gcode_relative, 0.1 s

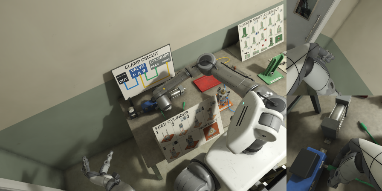R 612 38 855, 45 44 -78, -8 -85 -52, 0, tips 18 39 122, 20 62 123, 7 48 68, -11 47 60. L 390 496 1231, 89 -32 -32, -34 -94 1, 104, tips 9 10 133, 25 -112 135, 6 -113 135, -11 -113 131. Base. Camera 28 326 1990, 55 -18 -82, -54 -83 -17

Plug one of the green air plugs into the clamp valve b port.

T1 G91 G1 X1.0 Y-0.1 Z1.0
